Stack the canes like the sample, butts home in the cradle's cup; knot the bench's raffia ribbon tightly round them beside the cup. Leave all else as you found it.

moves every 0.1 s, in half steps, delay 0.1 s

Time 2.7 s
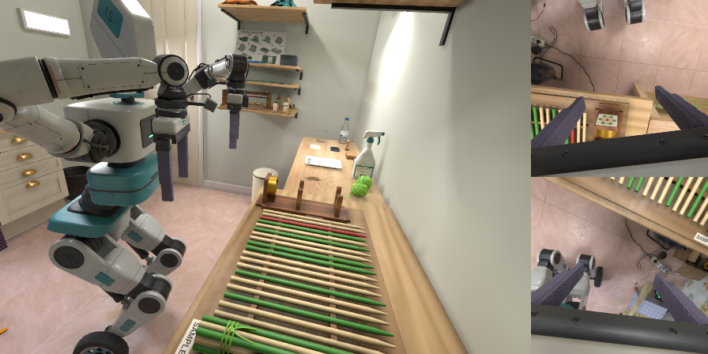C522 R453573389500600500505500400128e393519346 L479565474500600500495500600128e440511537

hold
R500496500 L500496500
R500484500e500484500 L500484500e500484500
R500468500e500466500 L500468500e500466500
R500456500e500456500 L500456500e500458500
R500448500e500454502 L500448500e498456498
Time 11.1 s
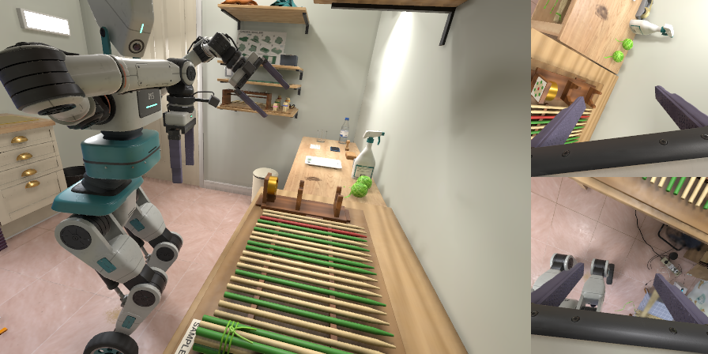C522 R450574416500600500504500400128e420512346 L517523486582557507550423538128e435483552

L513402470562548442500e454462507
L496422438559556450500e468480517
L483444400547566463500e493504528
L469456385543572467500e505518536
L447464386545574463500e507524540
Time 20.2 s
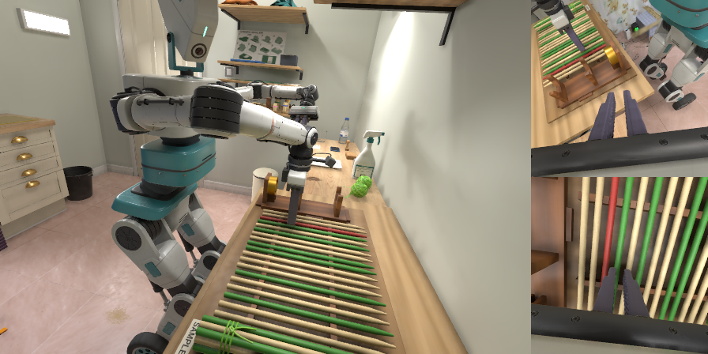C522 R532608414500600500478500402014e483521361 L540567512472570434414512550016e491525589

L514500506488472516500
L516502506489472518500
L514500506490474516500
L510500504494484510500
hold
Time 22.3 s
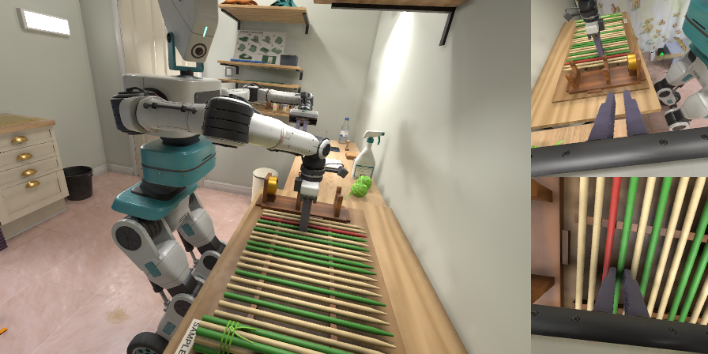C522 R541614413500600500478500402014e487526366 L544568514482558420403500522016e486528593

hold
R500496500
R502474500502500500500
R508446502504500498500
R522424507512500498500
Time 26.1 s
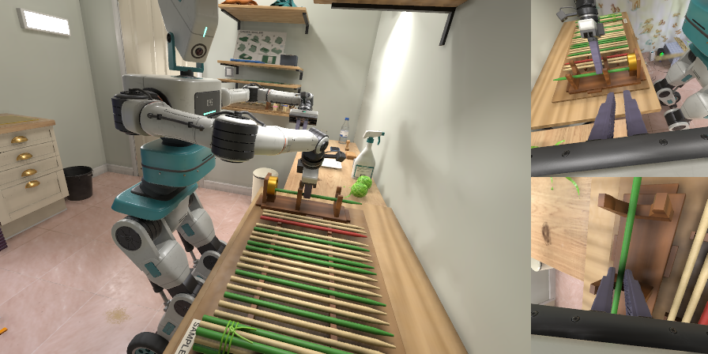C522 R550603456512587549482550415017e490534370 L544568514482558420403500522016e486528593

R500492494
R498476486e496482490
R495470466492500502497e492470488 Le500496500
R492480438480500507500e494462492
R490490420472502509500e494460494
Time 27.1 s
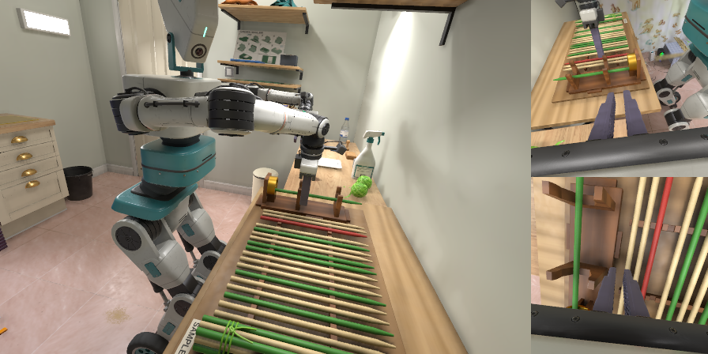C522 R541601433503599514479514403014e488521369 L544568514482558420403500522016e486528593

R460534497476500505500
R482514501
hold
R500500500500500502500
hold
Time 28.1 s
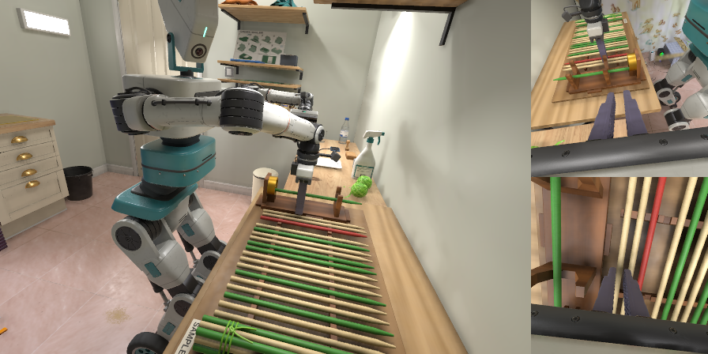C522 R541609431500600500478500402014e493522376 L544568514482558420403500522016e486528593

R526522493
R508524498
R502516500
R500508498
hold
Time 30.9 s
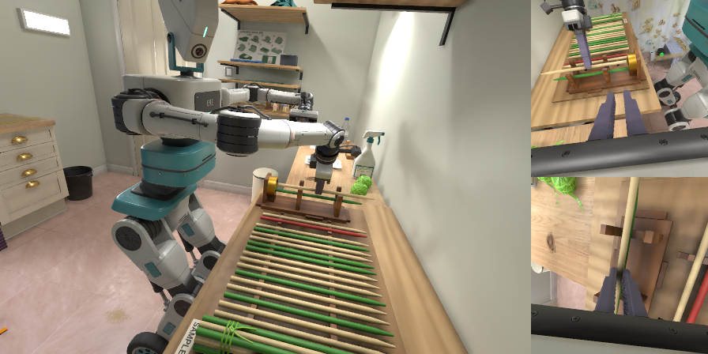C522 R559597451511587549482550415011e492532373 L544568514482558420403500522016e486528593

R498514498
R498528498
R500530500
R498524500
R488514502
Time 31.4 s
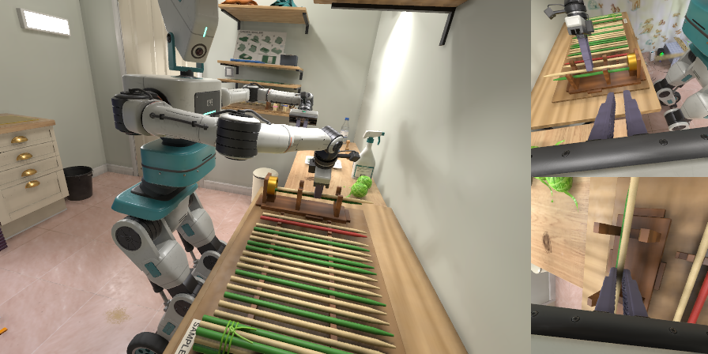C522 R558601451511587548482550415011e492534373 L544568514482558420403500522016e486528593

R478504505
R474500507
R474498507
R474500505
R474500505500498500500
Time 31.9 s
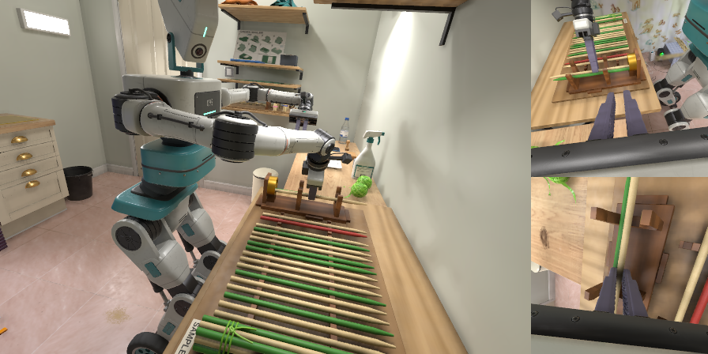C522 R553603452512587548482550415011e490534370 L544568514482558420403500522016e486528593

R484500502
hold
hold
R500500500500500500500
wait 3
R500500500500500500506
hold
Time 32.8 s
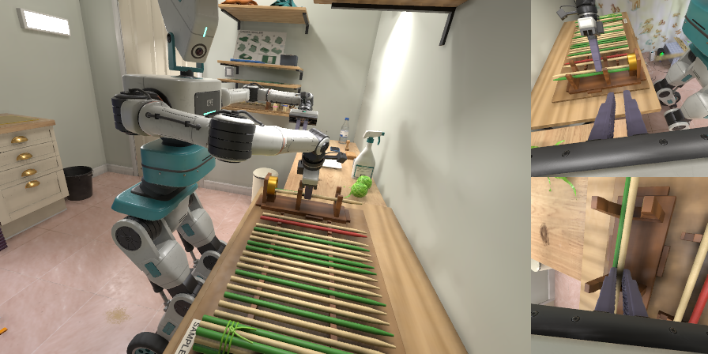C522 R550603453512587548482550415011e489534368 L544568514482558420403500522016e486528593

hold
hold
R500498500
R496486494
R492474484500498502497
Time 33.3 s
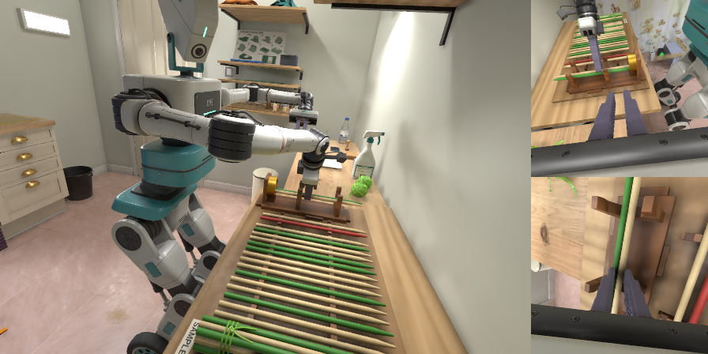C522 R550603453512587548482550415017e489534368 L544568514482558420403500522016e486528593

R491474458496498502500
R490482430490500504500
R485492414484502506500
R477500407478500507500
R463512409472500507500
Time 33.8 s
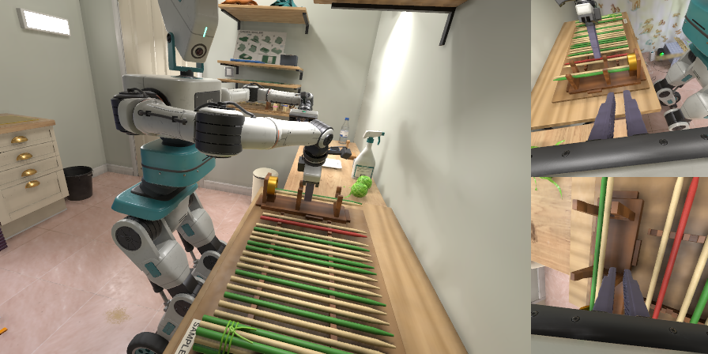C522 R547598436509591540481541411014e484529361 L544568514482558420403500522016e486528593

R451524415468500509500e477470479
R447530418466500509500
R446530420466500507500
R448528424468500507500
R452526429470500507500
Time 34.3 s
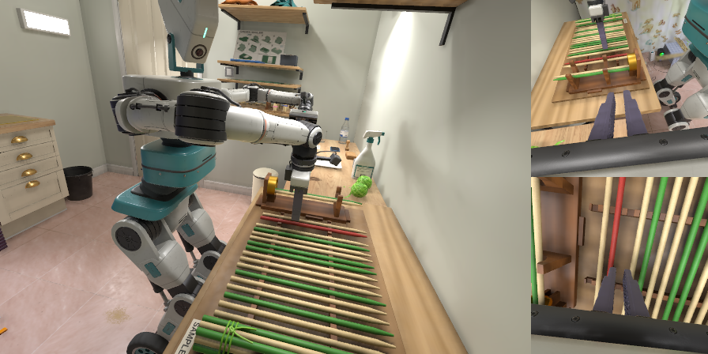C522 R533604412503599512479512403014e478523354 L544568514482558420403500522016e486528593

R471516455480500507500
R490506484
hold
hold
R500500500
R502500500
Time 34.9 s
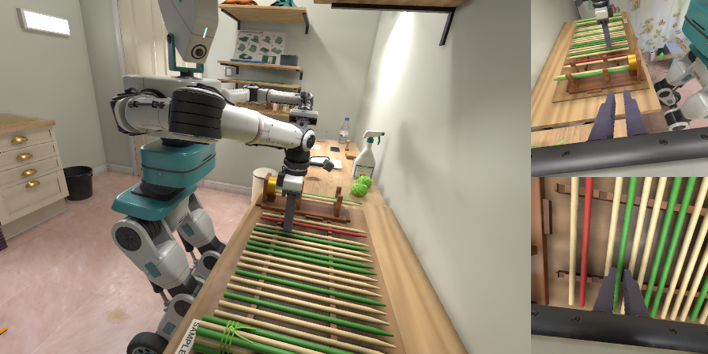C522 R528607404500600500479500402014e476522353 L544568514482558420403500522016e486528593

R520506495
R542510491
R550516490
R544518493
R528522495500500498500
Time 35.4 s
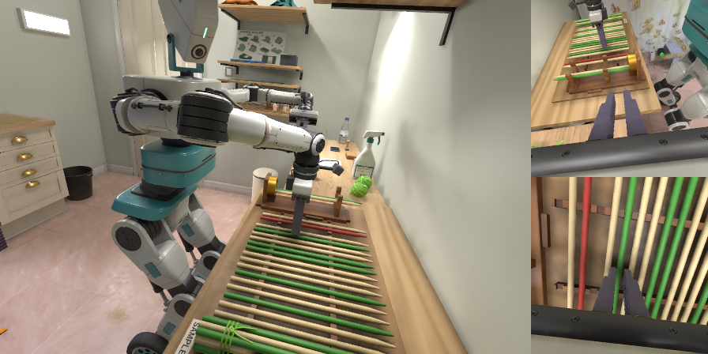C522 R535609403499600500479500402014e479524356 L544568514482558420403500522016e486528593

R512524496e506504506
R502518498
R500510500
hold
R500500500500500500496
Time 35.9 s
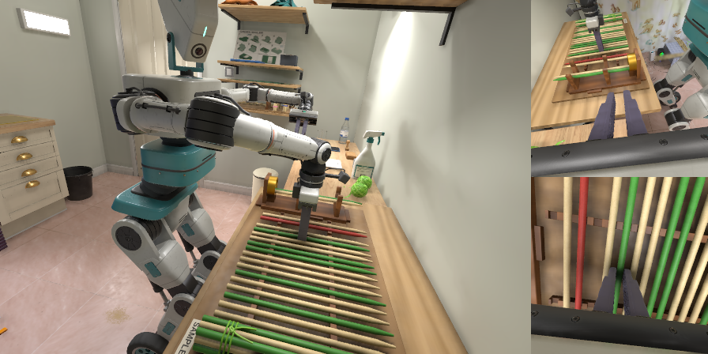C522 R539614402500600500479500402014e481526358 L544567514482558420403500523016e486528593

hold
hold
hold
R500500500500500500497
hold
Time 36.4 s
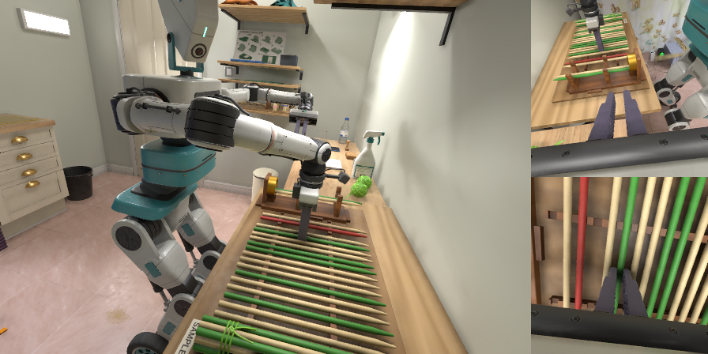C522 R539614402500600500479500402012e481526358 L544568514482558420403500522016e486528593

R500498500
R500482502
R502458506
R513446526502500500500
R525442549506500498500
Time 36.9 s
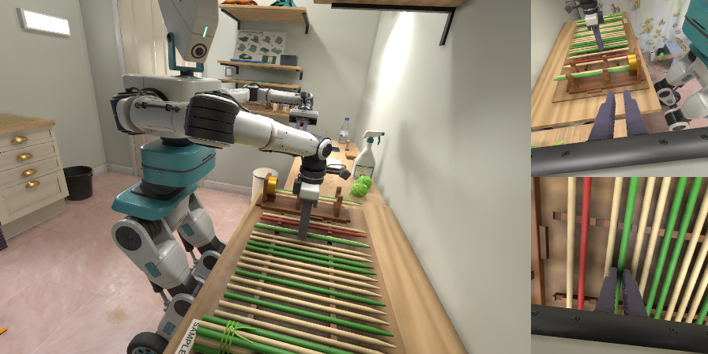C522 R539610403500600500479500402011e481524358 L544568514482558420403500522016e486528593

R534446565514500498500
R536450569524500495500
R536456571530500493500
R536458571534500491500
R536462575534500491500
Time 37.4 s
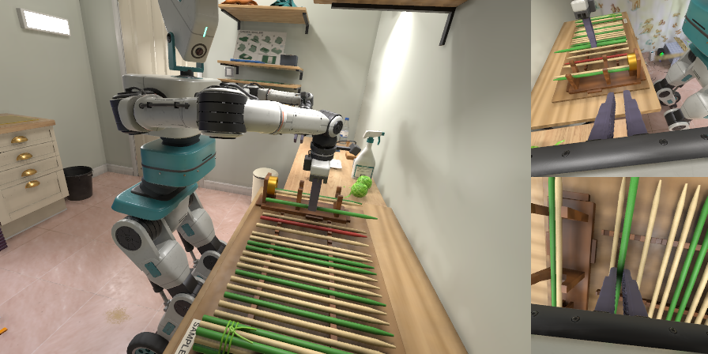C522 R548595419503599517479517404011e485522364 L544568514482558420403500522016e486528593

R534468581532500493500
R531480587530500493500e515516520
R525492589526500491500e515514522
R518514569518500493500
R509536540512502498500
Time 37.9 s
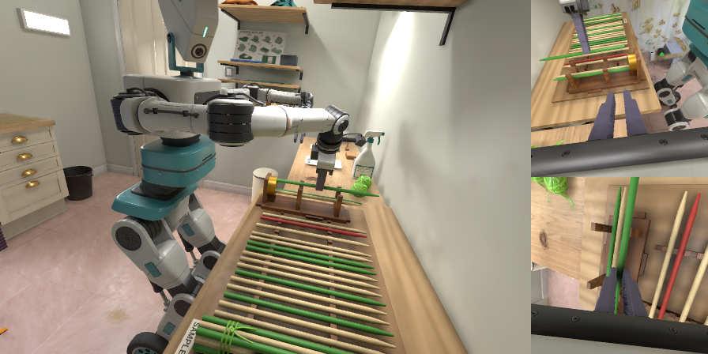C522 R556588443510589544481545413011e489526368 L544568514482558420403500522016e486528593

R504530516506502498500
R500512504
hold
R500500500
R500502500
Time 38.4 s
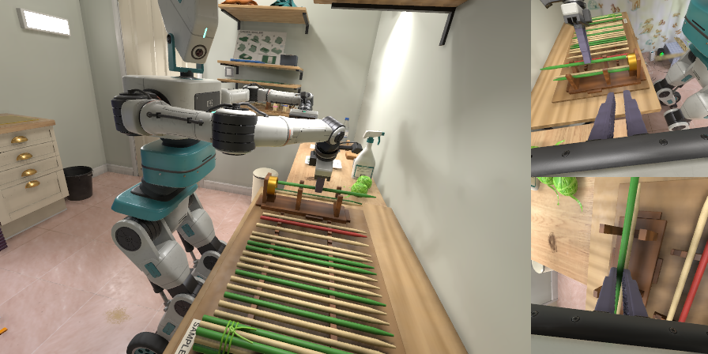C522 R558593448512587549481550415011e490530370 L544568514482558420403500522016e486529593

R500516500
R500536500
R500544500
R498540500
R490524502
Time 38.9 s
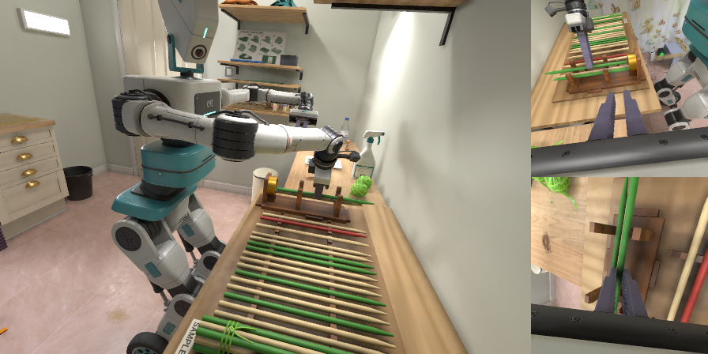C522 R558601448512587549481550415011e490534370 L544568514482558420403500522016e486529593

R480508505
R474500505
R474498505
R474500505
R474500505
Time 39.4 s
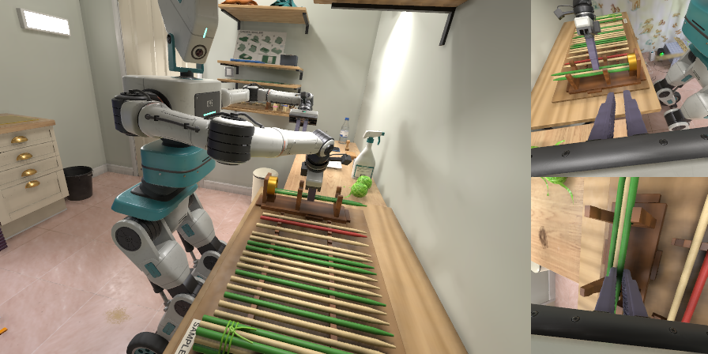C522 R552603449512587549482550415011e488535367 L544568514482558420403500522016e486529593

R482500503
hold
R494502504500498502500
hold
R500500500500500500500
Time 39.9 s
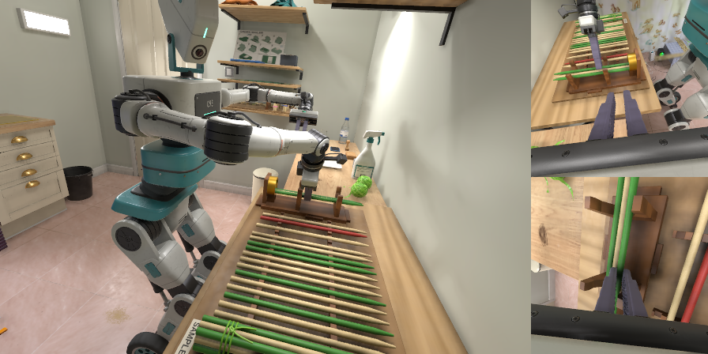C522 R549603450512587549481550415011e487534365 L544568514482558420403500522016e486529593

hold
hold
hold
R500500500500500500506
hold
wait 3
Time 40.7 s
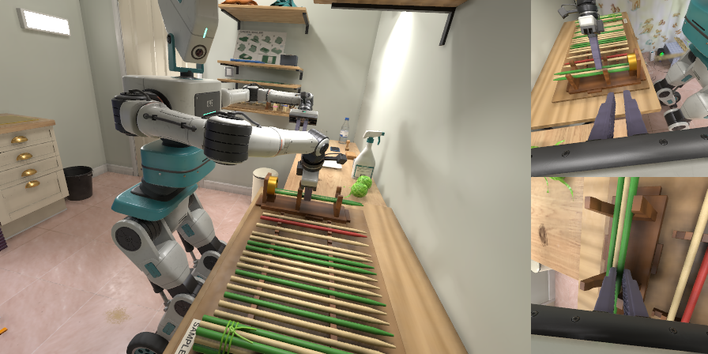C522 R549603450513587548481550415017e487534365 L544568514482558420403500522016e486529593

hold
hold
R496490496500498502500
R492476488500498502497
R493474472492500502500
R493482454480500507500
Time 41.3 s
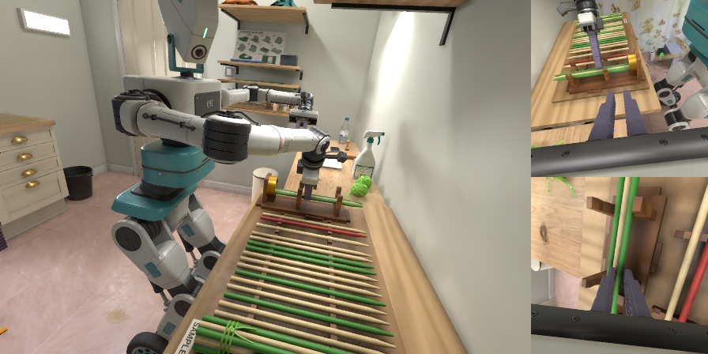C522 R549600448512587549482550415017e487533364 L544568514482558420403500522016e486529593

R492490442470498509500
R490494436464498509500
R474508443464500509500
R455530455464500509500
R443544466464500507500
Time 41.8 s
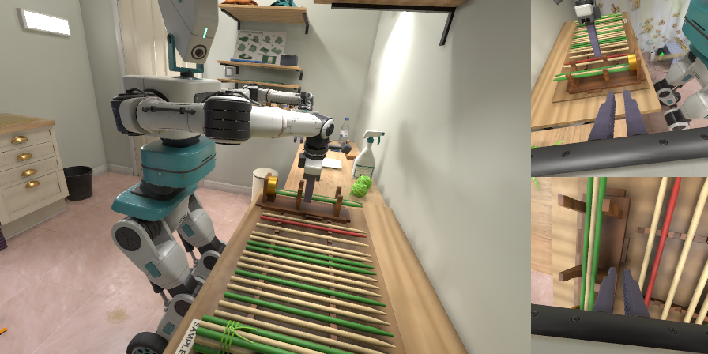C522 R545598433505597524480524405014e487524366 L544568514482558420403500522016e486529593

R443544472468500507500e509482518
R459532481478500507500
R484514492490500502500
hold
hold
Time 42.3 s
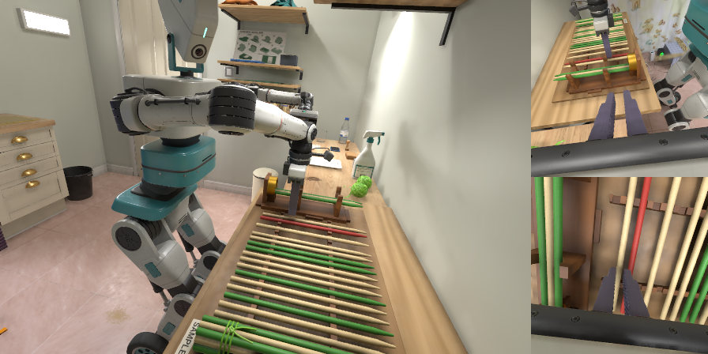C522 R533607427500600500479500402014e489521369 L544568514482558420403500522016e486528593

hold
hold
R524506495
R550512490
R556516488
R546518491
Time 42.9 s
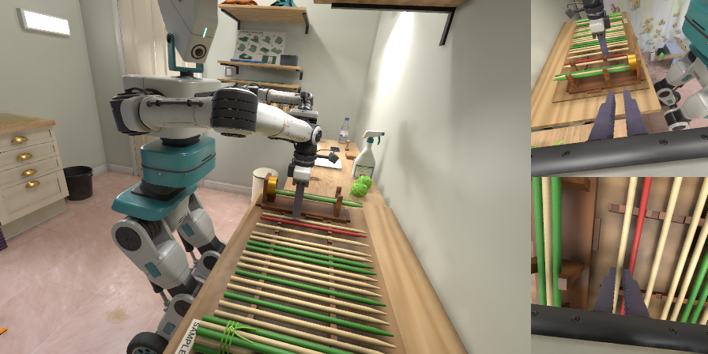C522 R539609426500600500479500402014e490523372 L544568514482558420403500522016e486528593

R528522495
R510524498
R502516498
hold
hold
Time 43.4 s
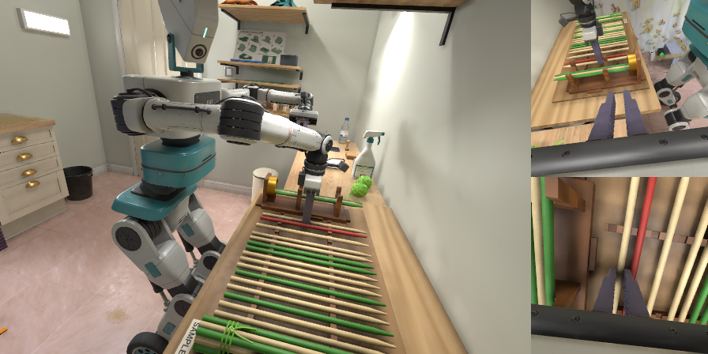C522 R545614425500600500479500402014e492527375 L544568514482558420403500522016e486528593

R500500500500500500495
hold
hold
hold
R500496500
R502478500500500500497
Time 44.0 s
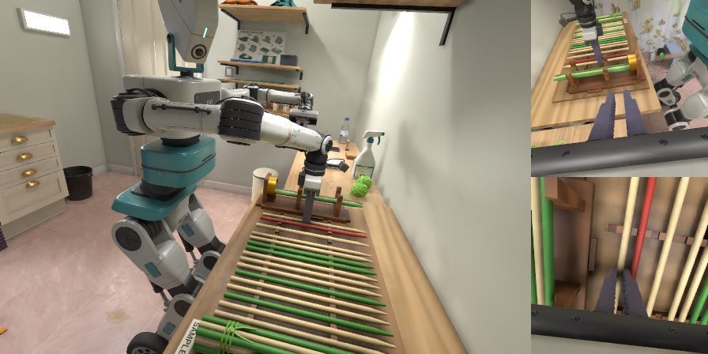C522 R545614425500600500479500402011e492527375 L544568514482558420403500522016e486528593

R504454502502500500500
R514432506510500498500
R524422511516500498500
R531420521522500495500
R531426531526500493500
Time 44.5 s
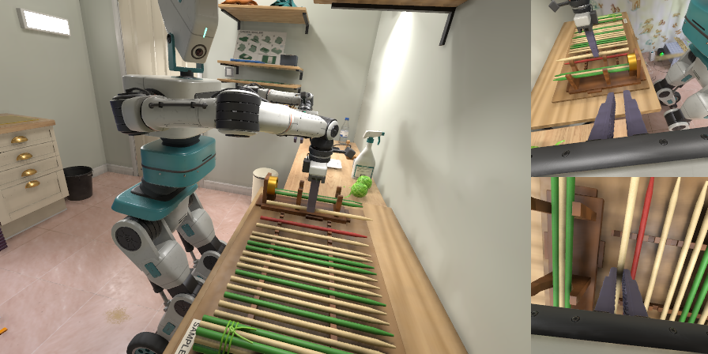C522 R549600426501600507479507402011e491522373 L544568514482558420403500522016e486528593

R529446545528500493500
R524470559532500493500e500506498
R520490569532500491500e500518496
R518500571532500491500
R514514570528500493500
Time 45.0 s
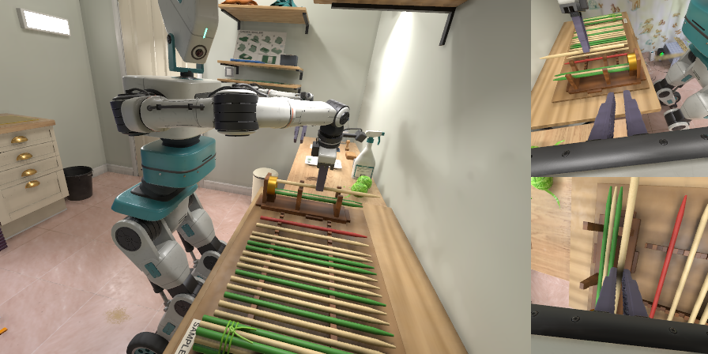C522 R556588440508594534480535408011e490523372 L544568514482558420403500522016e486529593

R514526562522500493500
R511540548512500496500
R509546532
R502530516
R500510504
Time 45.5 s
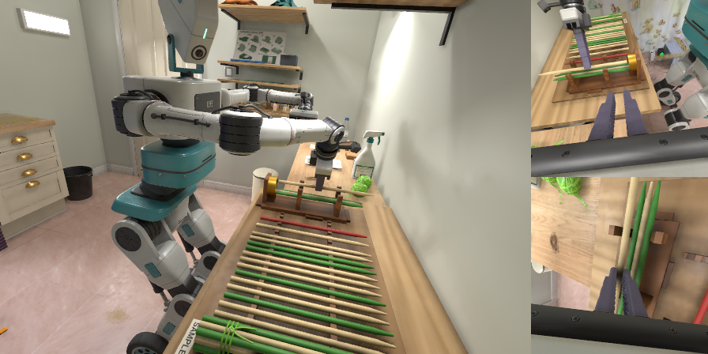C522 R559596455511587549482550415011e493532375 L544568514482558420403500522016e486529593

hold
hold
hold
hold
R500512500
R500522500
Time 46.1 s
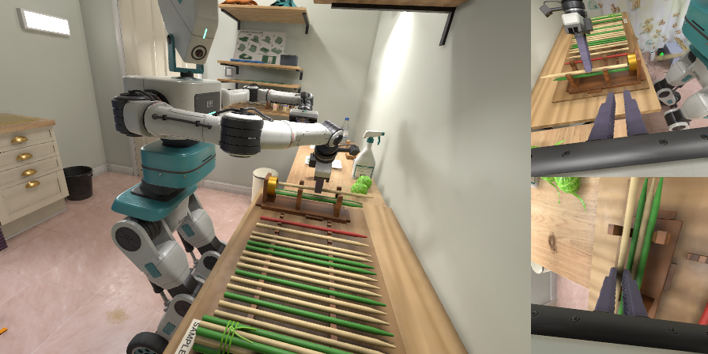C522 R559597455512587549482550415011e493533375 L544568514482558420403500522016e486529593

R490518502
R478506505
R472500507
R470500507
R472500505
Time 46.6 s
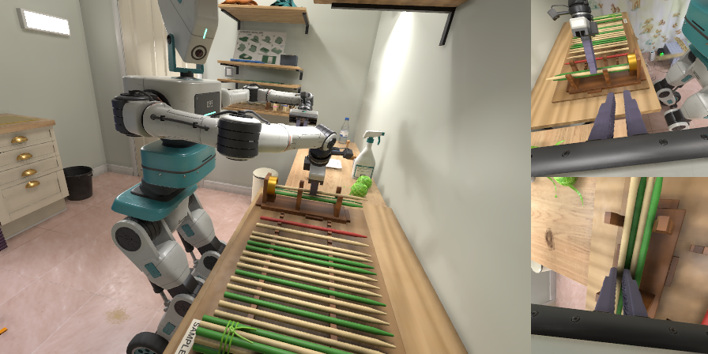C522 R554600457512587548482550415011e492534373 L544568514482558420403500522016e486529593

R476500505
R484500502
R494500500
R494500502500498502500
hold
R500500500500500500500
hold
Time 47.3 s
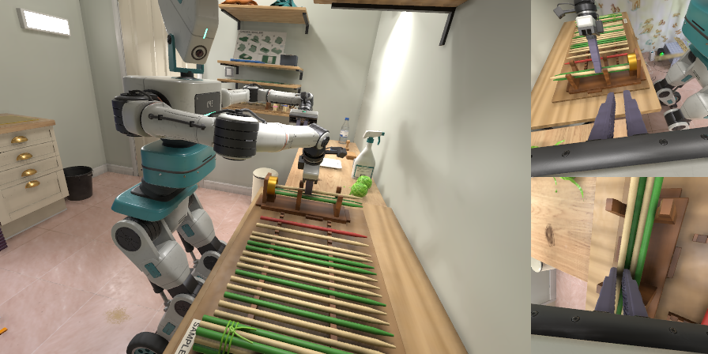C522 R551600457512587548482550415011e491533371 L544568514482558420403500522016e486529593

hold
hold
R498500500500500500506
hold
hold
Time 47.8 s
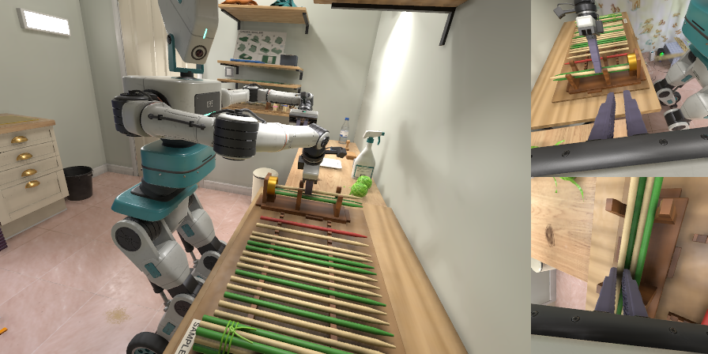C522 R551600457513587548482550415011e490533371 L544568514482558420403500522016e486529593

hold
R498502496
R496490490500498502500
R491476480500498504497
R491474454496498502500
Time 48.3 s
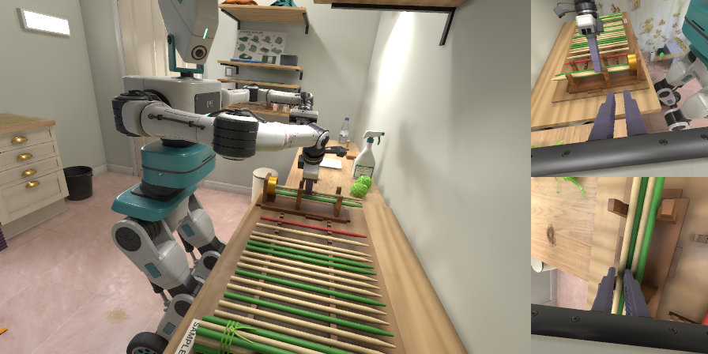C522 R551599457512586549482550415017e490533370 L544568514482558420403500522016e486529593

R488482426490500502500
R485490406486500506500
R483496400482500507500
R469510407476500507500
R453528417468500509500e481476481
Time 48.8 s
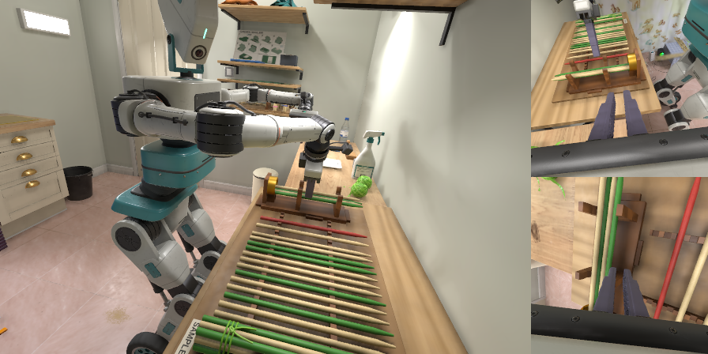C522 R547595436509591540481541411014e484529361 L544568514482558420403500522016e486529593

R448538426464500509500e488470490
R446542430464500509500e490478492
R446540434464500507500
R450534437468500507500
R469520459480500507500
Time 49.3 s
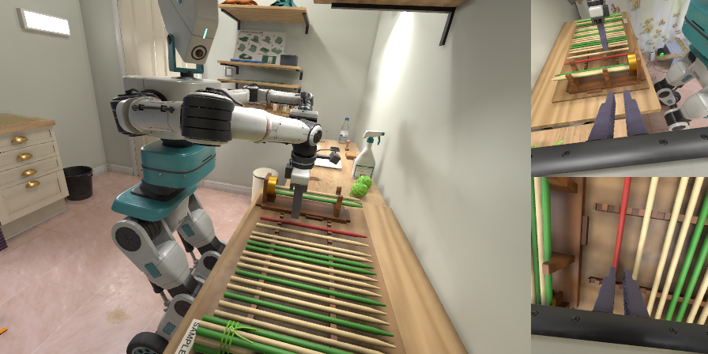C522 R533604415502600509479510403014e479523356 L544568514482558420403500522016e486529593

R490508486492500502500
hold
hold
hold
hold
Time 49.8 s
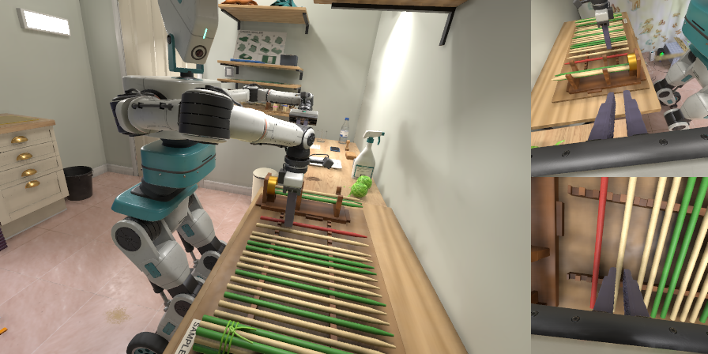C522 R529607410500600500479500402014e479523356 L544568514482558420403500522016e486529593

R526506495
R550512490
R552516490500500502500
R544520491
R526524493
